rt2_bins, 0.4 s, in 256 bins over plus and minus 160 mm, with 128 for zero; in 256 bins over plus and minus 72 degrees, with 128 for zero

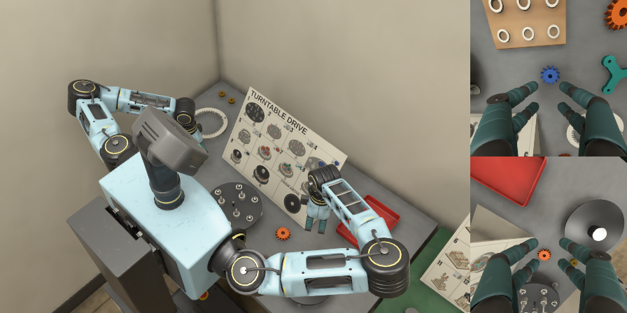R 393 -189 152, 0 0 -100, -87 -50 0, 30, tips 19 -23 131, 19 23 131, -19 23 131, -19 -23 131. L 353 317 77, 1 -1 -100, 8 100 -1, 30, tips 18 23 131, 19 -23 131, -19 -23 131, -19 22 131. Base. Camera -205 -506 1310, 42 45 -79, 70 -71 -4

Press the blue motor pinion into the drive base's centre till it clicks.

0 128 128 128 128 128 128 187 128 128 128 128 128 128 128 128 128 128 128 128 129 129 120 128 128 128 186 128 128 128 128 128 128 128 128 128 128 128 128 128 128 128
